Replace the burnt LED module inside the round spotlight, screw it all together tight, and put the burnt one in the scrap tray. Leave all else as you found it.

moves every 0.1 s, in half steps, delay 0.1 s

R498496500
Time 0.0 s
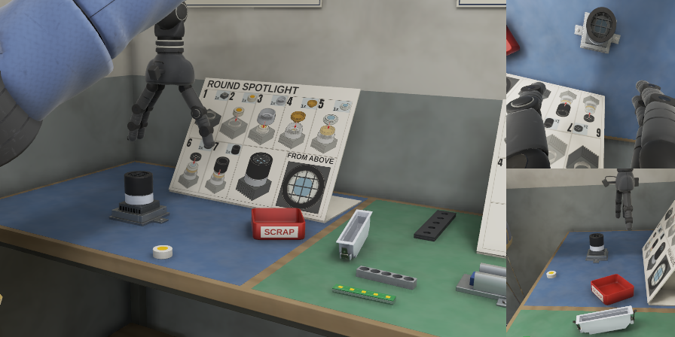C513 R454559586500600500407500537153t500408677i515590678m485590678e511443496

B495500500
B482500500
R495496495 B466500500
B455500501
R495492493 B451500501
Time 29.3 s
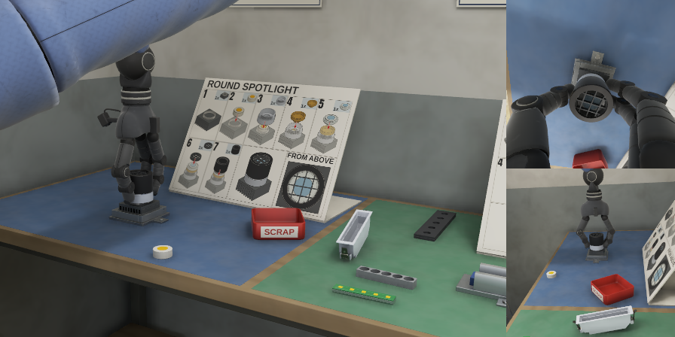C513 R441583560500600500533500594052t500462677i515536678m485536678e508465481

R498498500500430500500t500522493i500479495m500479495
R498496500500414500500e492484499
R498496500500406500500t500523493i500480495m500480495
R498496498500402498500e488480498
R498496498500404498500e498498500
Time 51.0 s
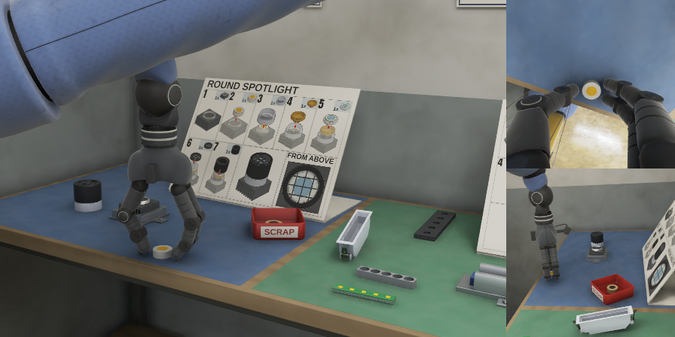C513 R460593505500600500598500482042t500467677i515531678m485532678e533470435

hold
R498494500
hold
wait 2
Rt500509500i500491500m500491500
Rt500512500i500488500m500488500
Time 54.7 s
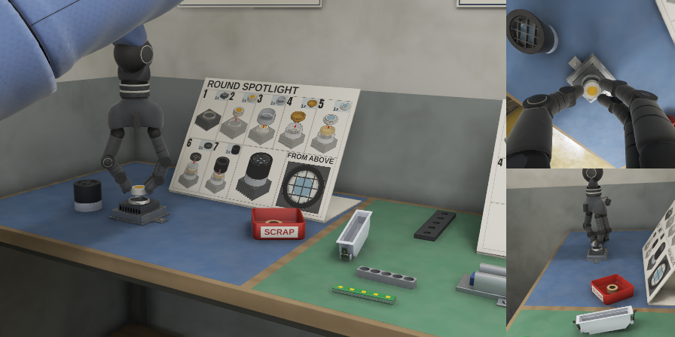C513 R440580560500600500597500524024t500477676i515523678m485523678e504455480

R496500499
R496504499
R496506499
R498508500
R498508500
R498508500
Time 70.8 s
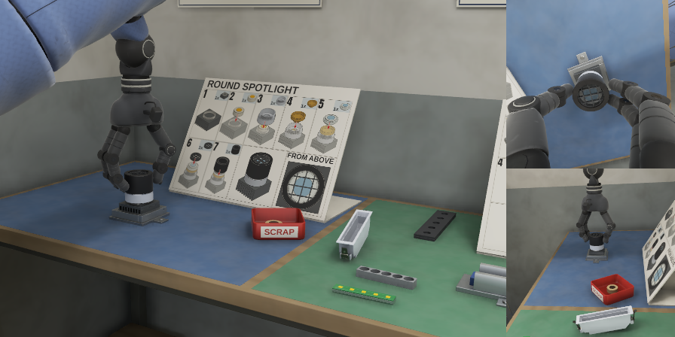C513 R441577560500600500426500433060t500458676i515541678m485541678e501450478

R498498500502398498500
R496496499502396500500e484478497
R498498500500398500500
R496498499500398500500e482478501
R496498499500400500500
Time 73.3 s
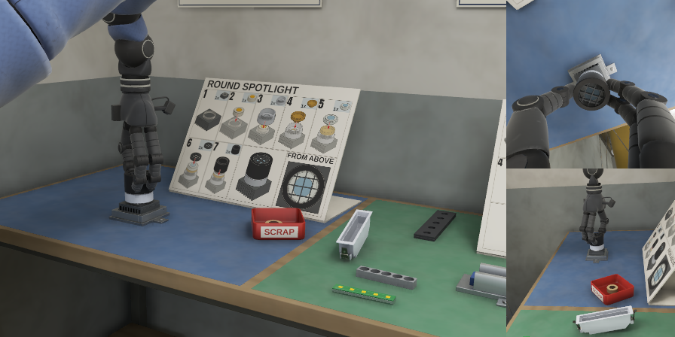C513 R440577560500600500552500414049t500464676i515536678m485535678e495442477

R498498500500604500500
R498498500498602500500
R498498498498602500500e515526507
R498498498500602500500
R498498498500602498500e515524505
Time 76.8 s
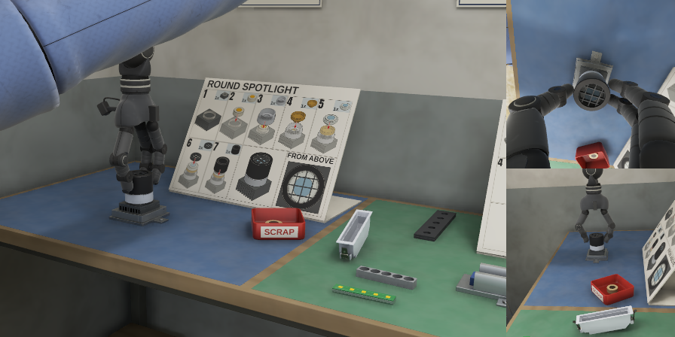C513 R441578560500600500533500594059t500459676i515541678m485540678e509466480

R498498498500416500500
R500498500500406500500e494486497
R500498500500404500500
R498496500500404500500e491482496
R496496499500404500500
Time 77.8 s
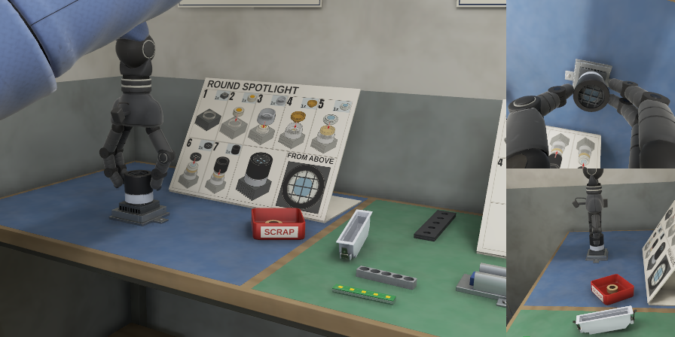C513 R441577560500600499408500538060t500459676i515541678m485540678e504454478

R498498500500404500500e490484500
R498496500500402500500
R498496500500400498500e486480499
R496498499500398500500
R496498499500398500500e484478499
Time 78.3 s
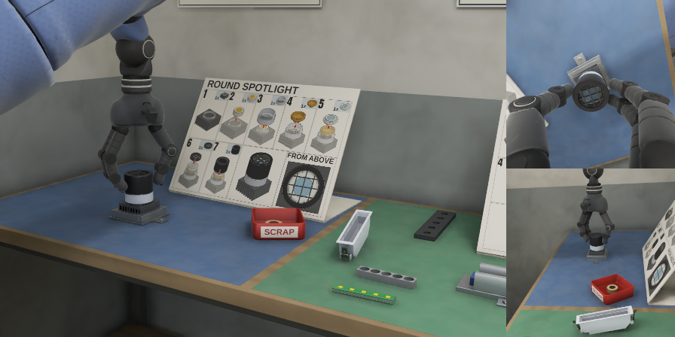C513 R441577560500600500413500451060t500459676i515541678m485540678e500449478

R496496499502398500500
R496496499502398498500e482476499
R496498499500398500500
R496496499500398500500e482478501
R498498500500398500500
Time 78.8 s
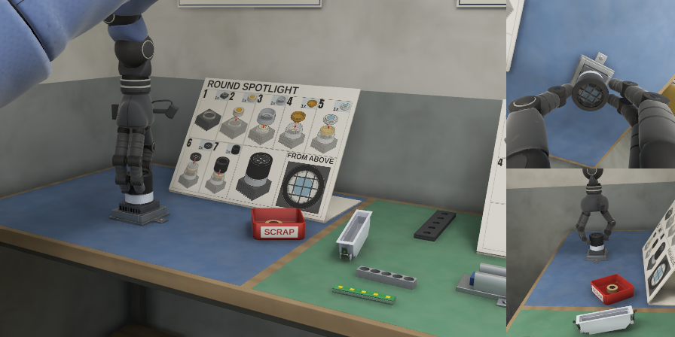C513 R440577560500600500497500400060t500458676i515541678m485540678e496443478

R498496500500398500500e480478498
R496498497500398500500
R496496497502398500500e478478500
R496496497502400500500
R496496499500428500500
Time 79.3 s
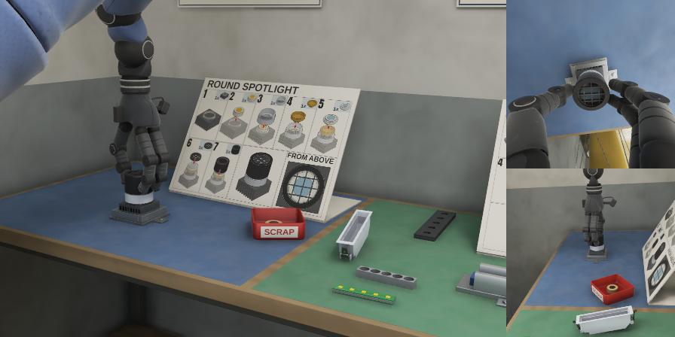C513 R440578560500600500579500438060t500458676i515541678m485540678e490436477

R498500498500468500500
R498498500
hold
hold
R496496499500500498500
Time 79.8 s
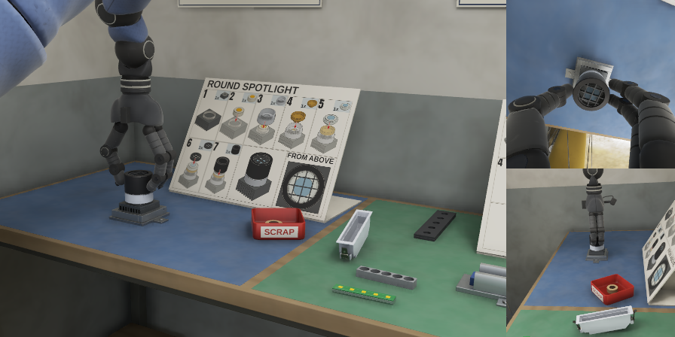C513 R440577560499600500594501466060t500458676i515541678m485540678e488434477

Rt500505501i500494500m500495500
R498498500500502500500e510512502
R498498498500504500500t500505500m500495500e518520501
R498498498500506500500t500501500i500499500m500495500
R498498500500510500500t500503499i500498499m500499499
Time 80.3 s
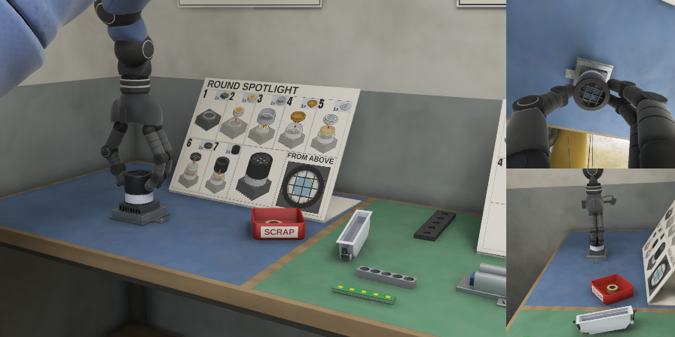C513 R440577560500600500594500465053t500462677i515537679m485537678e489435477

R498498500500528500500t500512497i500491498m500493498
R498498500500550500500t500521494i500484496m500486497
R498498500500576500500t500525492i500480495m500482496e520522504
R498496498500594500500
R498496498500600500500t500525493m500483496
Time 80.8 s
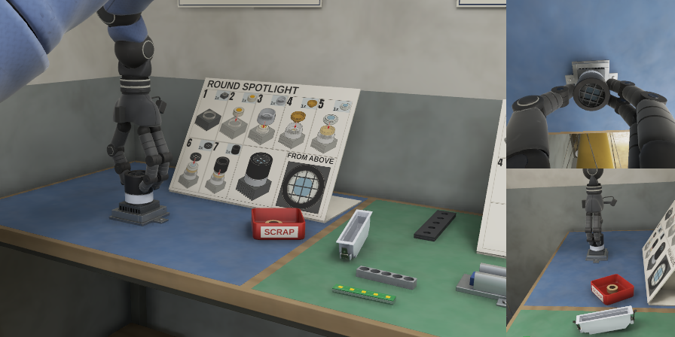C513 R440578560500600500575500434049t500464676i515535678m485535678e492438477

R498498500500602500500t500524493e522530504
R500498500500604500500
R500496498498602500500e517526505
R498496498498600500500
R498498498500602500500e517526505
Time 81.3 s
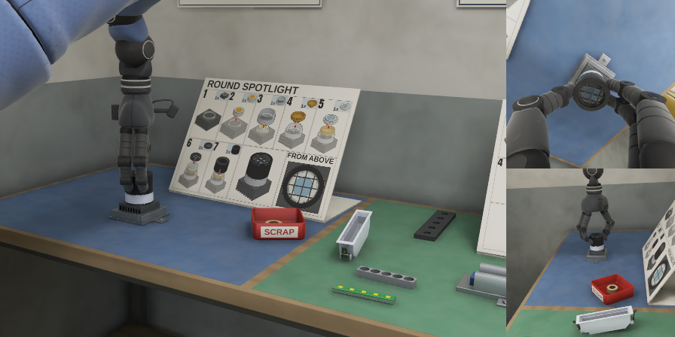C513 R441577560500600500493500400049t500464676i515535678m485535678e498445478

R498498498500604500500
R499496496500602500500
R498498498500602500500e516526503
R498498498498600500500
R498496498498598500500
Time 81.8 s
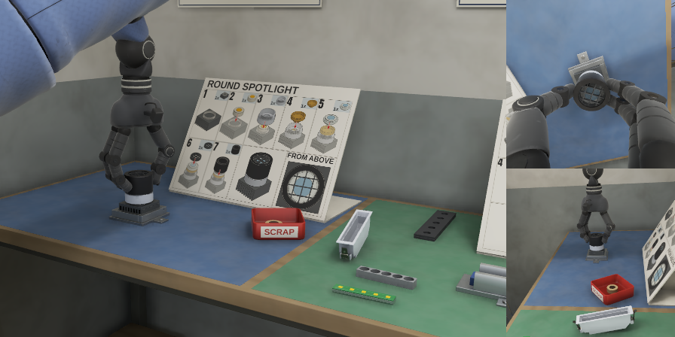C513 R441578560500600501421500439049t500464676i515535678m485535678e502452478

R498496498500598500500e514524503
R498498498500598500500
R496496497500598500500e512522502
R496496497500596500500
R496496497500598500500e511522504
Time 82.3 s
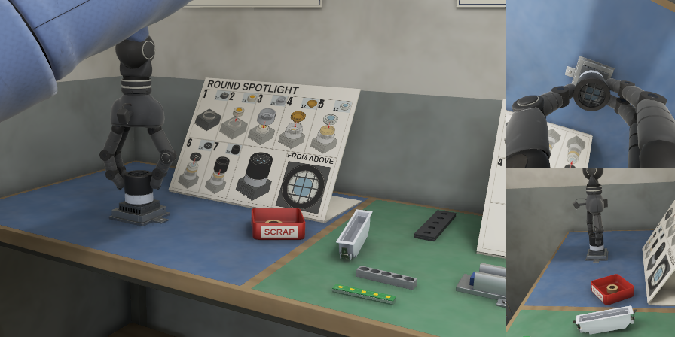C513 R441578560500600500403500524049t500464676i515535678m485535678e505457479

R496496497500598502500
R496496497500598502500e512522502
R496498497500598500500
R496496497498598500500e507520505
R496496497498598500500
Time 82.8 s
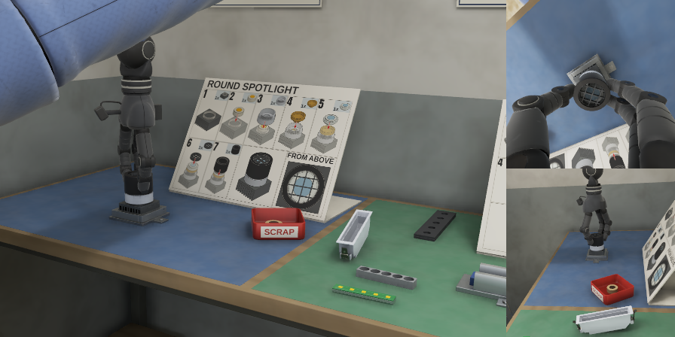C513 R441578560500600500466500594049t500464676i515536678m485535678e508462480

R496498499500598500500e508520503
R496496499500578500500
R496496497500542500500
hold
hold
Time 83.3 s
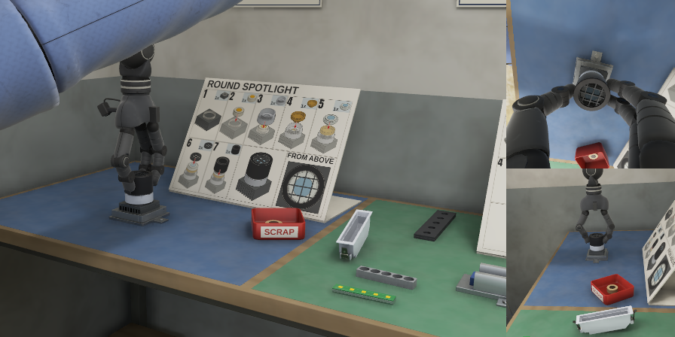C513 R441578560500600500537500593049t500464676i515536678m485535678e510466480

Rt500519495i500484497m500485497
R498496500t500507499i500494499m500494499
Rt500499500i500501500m500501500
Rt500498500i500502500m500502500
Rt500497500i500503500m500503500
Rt500497500i500504500m500504500
hold
Rt500498500i500502500
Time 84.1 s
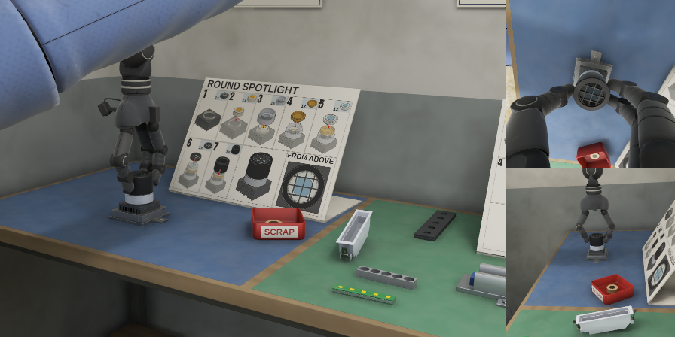C513 R441578560500600500537500593056t500461677i515539678m485538678e510466480

R496498497500496500500
R496498497500476500500t500499500e487468495
R496498497500452500500t500499500e481456494
R496494499500428500500
R498498500500412500500e492484497
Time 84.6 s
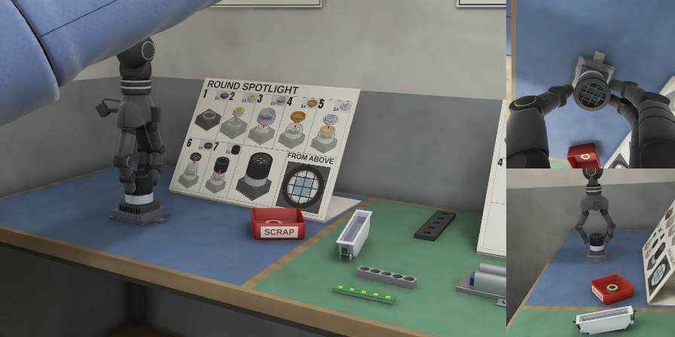C513 R441578560500600500520500598060t500459677i515541678m485540678e507460480

R502498500500406500500
R500496498500404500500e491482496
R498496500500404500500
R498496500502406498500
R498496502502408500500
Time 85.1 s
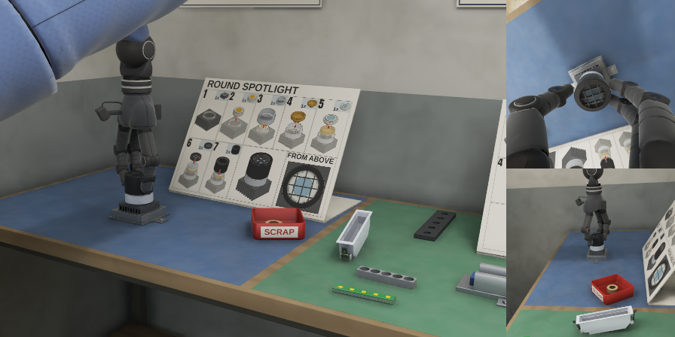C513 R441578559500600499441500580060t500458677i515541678m485540678e504456479

R498498500500408500500
R498498500500404500500
R498498500500404498500
R498496500500402498500e488482500
R496496499500402500500
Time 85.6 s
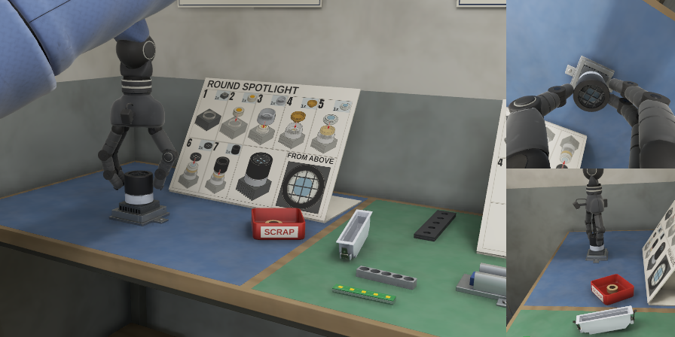C513 R441578560500600500400500507060t500458677i515541678m485540678e503453478

R496496499500400500500e488480498
R496498499500400500500
R498498500500398500500e484478499
R498498502502398500500
R498496500502398498500e482476499
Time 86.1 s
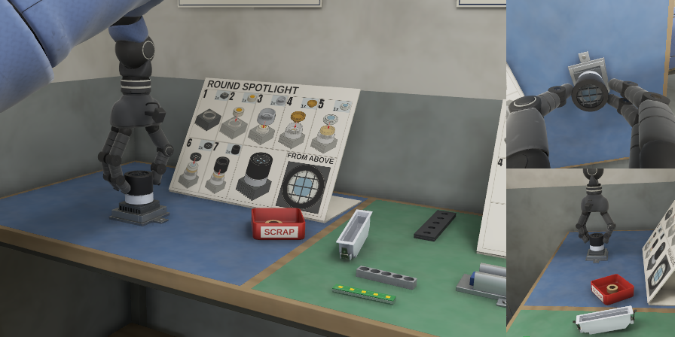C513 R441578560500600499427499432060t500458677i515541678m485540678e498447478

R496496499500398498500
R496496499500398500500e480476500
R496500499500398500500
R496496499502398500500
R496496497500398500500e480478498
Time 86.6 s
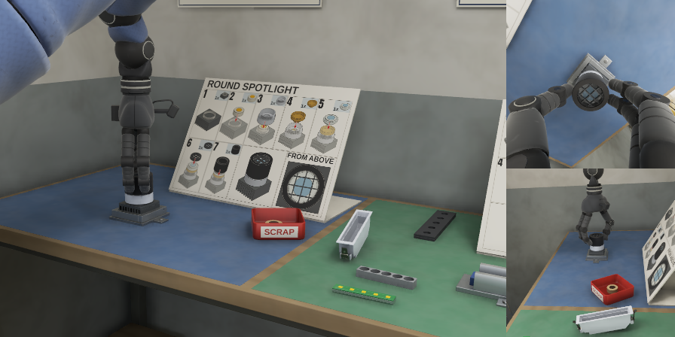C513 R441578560500600500511500401060t500458677i515541678m485540678e493440478

R496498497500396500500
R496498499500398500500e475476502
R498498498500406500500
R498496498500440500500
R498496498500478500500
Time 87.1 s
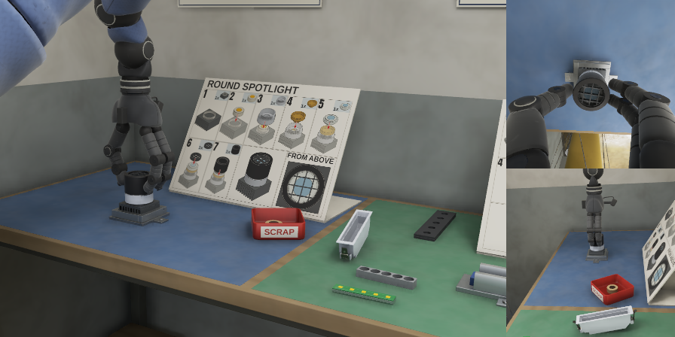C513 R440578560500600500590500457060t500458677i515541678m485540678e486433477

hold
hold
R496498499502502500500t500504500i500495500m500496500
R496498499502504500500t500505500m500495500e516518503
R498498500500506500500t500505500i500495500e524526504
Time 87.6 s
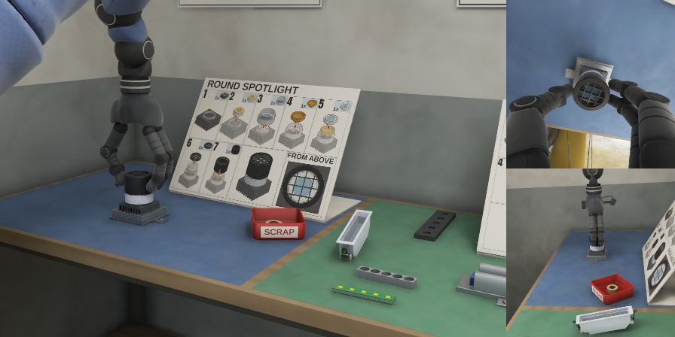C513 R440578560500600500594501466057t500460677i515539678m485539678e486432477

R500498500500508500500t500505500i500499500m500495500e528532505
R498498500500524500500t500501500m500495500e540548505
R496498499500544500500t500506499i500495499m500496499e555570508
R498498500500570500500t500515496i500487497m500489497e555574510
R500498500500588500500t500525492i500480495m500482495
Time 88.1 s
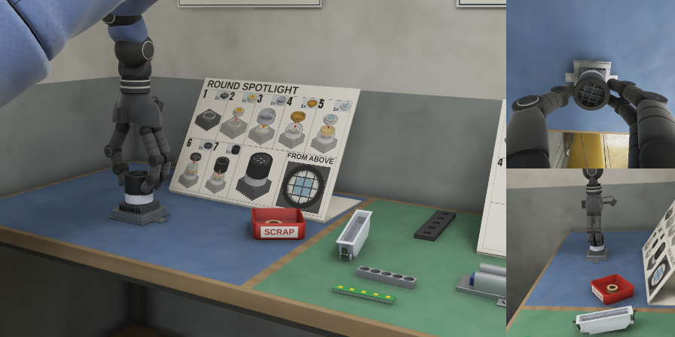C513 R440578560499600500583501444052t500462677i515537678m485536678e496443477

R498496500498598498500t500527491i500479495m500480495
R498496500498600500500t500528491i500479495m500480495
R498498500500602500500e513526505
R500496498500600500500
R500496498500598500500
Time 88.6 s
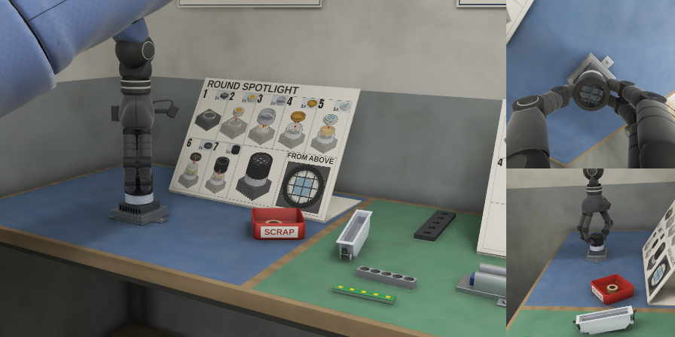C513 R440578560499600500517500402049t500464676i515535678m485534678e503452479

R498496498500594500500e511524504
R498496498498592500500e499504504
R498498500498592500500e499502504
R498498498500596500500
R498496498500598500500e514522501
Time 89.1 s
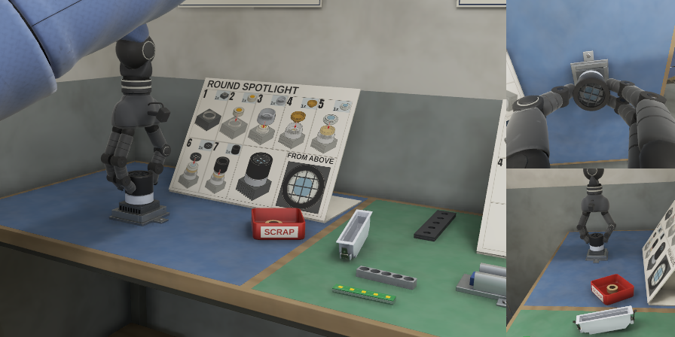C513 R441578560500600500430500429049t500464676i515535678m485534678e504455479

R498496498500598500500
R498498498498600500500
R498498498500598500500e512522502
R498496498500598500500
R497496495500598500500e510520502
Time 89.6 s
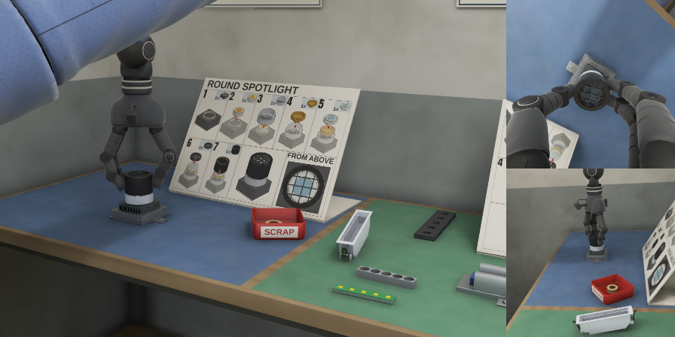C513 R441578560500600500401500511049t500464676i515535678m485534678e507461480

R496498497500598500500
R496496497500598500500e510520502
R496496497500594500500e504512503
R496496497500588500500e490478498
R496496499500578500500e479454494
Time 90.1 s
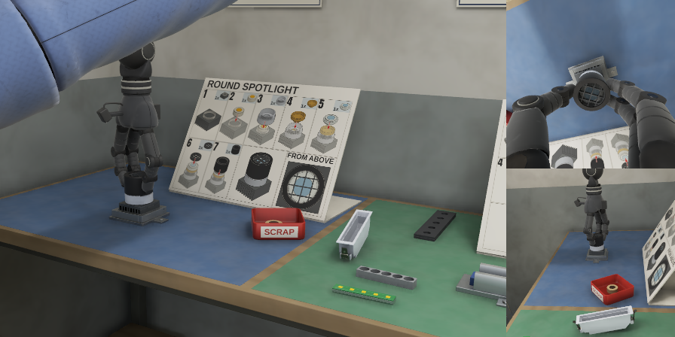C513 R441578560500600500445500583048t500464676i515535678m485534678e509465480

R496496499500564500500e484468497
R496496497500550502500
R498498500500540502500
R498498500500532500500
R496496499500528500500e500504502
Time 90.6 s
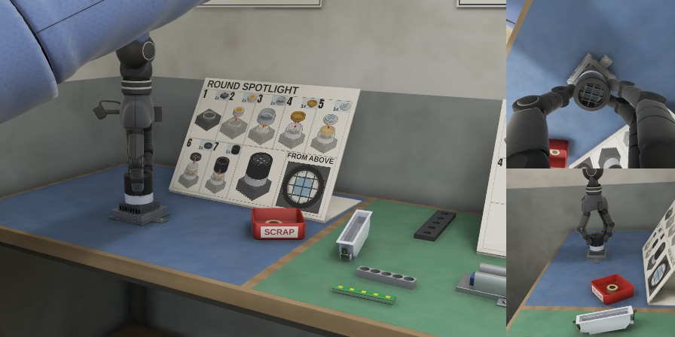C513 R441578560500600500491500600049t500464676i515535678m485535678e507460479

R496496499500526500500
R496496499500524500500
R496496499500524500500
R496496499500520500500
R496496499500514500500
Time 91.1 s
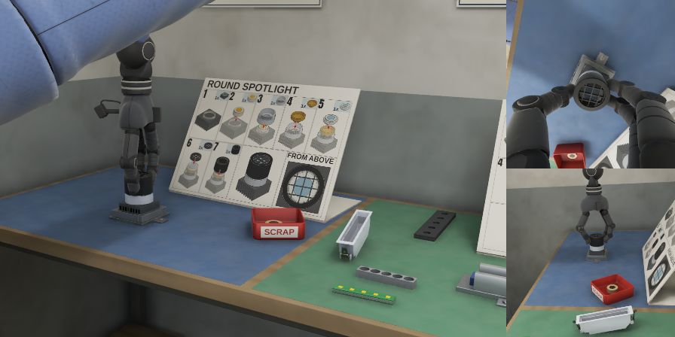C513 R441578560500600500512500599048t500464676i515535678m485535678e507460479

R498498500500498500500
hold
hold
hold
hold
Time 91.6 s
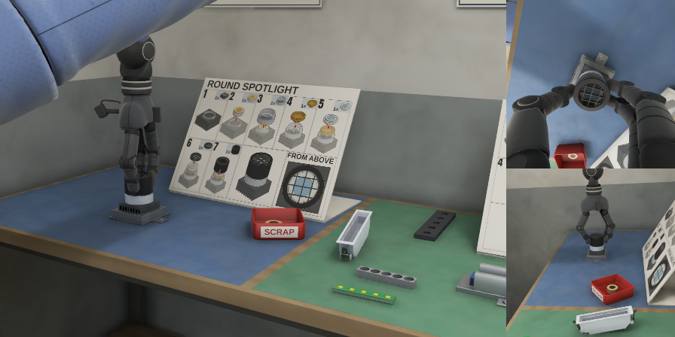C513 R441578560499600500511500599048t500464676i515535678m485535678e507461479

Rt500520494i500484496m500484496
Rt500507499i500494499m500495499
Rt500499500i500501500m500501500
Rt500498500i500502500m500502500
Rt500497500i500503500m500503500
Rt500497500i500504500m500504500
Rt500490500i500510500m500510500
R496496497t500492500
Ri500506500
hold
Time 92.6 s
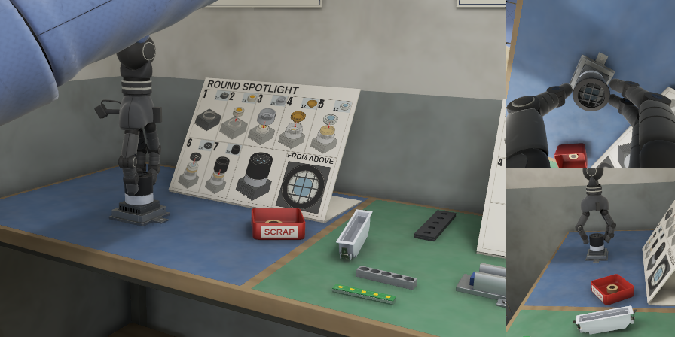C513 R441578560499600500512500599068t500454676i515544678m485544678e507461479

R498496500m500501500
R498482500
R498464500500500498500
R496442499e490470488
R496428497e479444480
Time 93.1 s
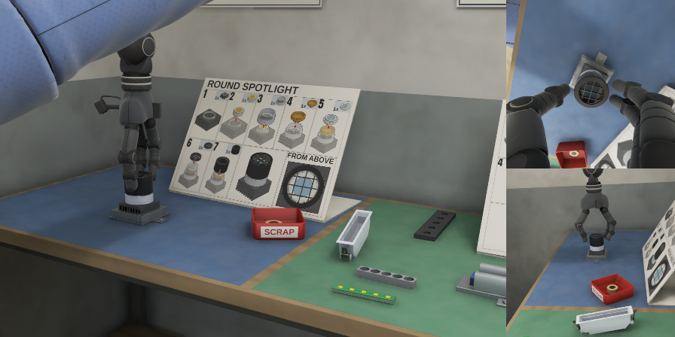C513 R441575560500600500512500599072t500452676i515546678m485546678e507459479

R498420498e471428472
R496420499e474440475
R496434499e485464483
R498454500e494482491
R500476500
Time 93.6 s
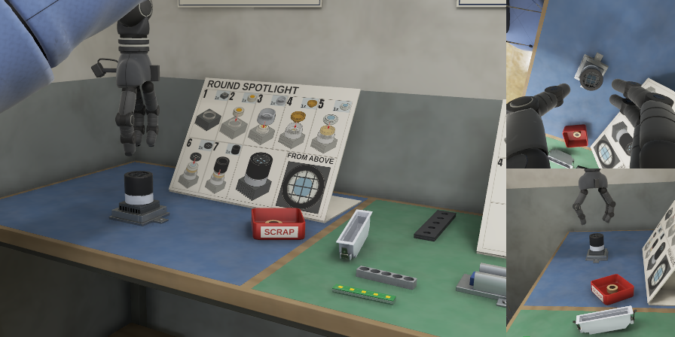C513 R441556560500600500512500599072t500452676i515546678m485546678e502445472

R498488500
hold
hold
hold
hold
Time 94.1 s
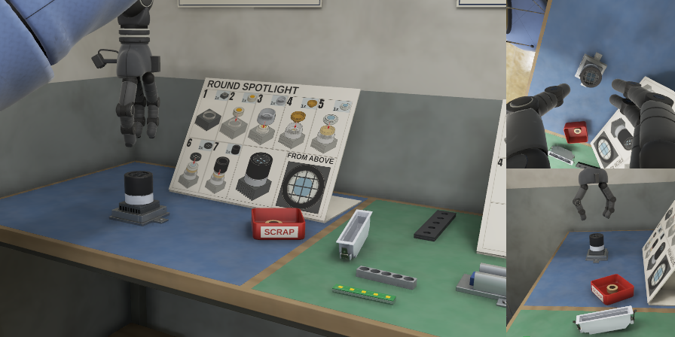C513 R441553560500600500512500599072t500452676i515546678m485546678e501443471

hold
hold
hold
hold
hold
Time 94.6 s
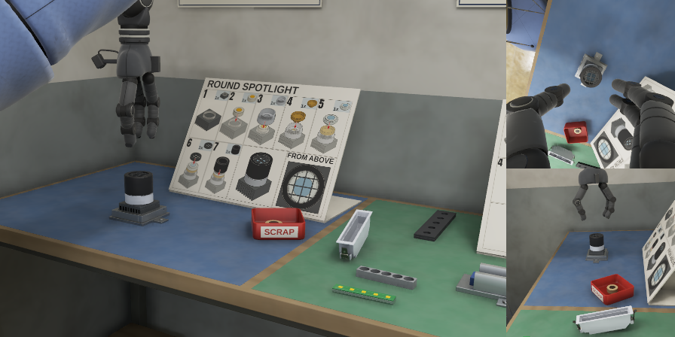C513 R441553560500600500512500599072t500452676i515546678m485546678e501443471

hold
hold
hold
hold
hold
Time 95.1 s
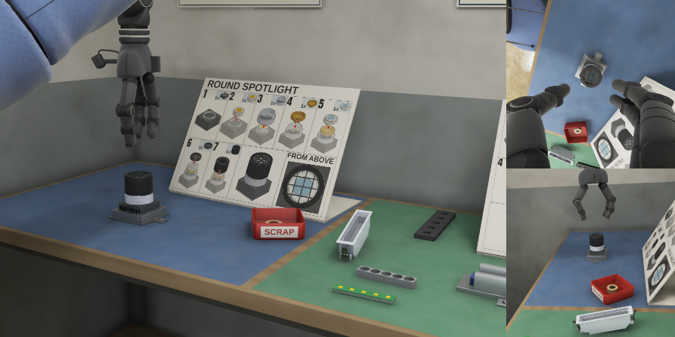C513 R441553560500600500512500599072t500452676i515546678m485546678e501443471

done
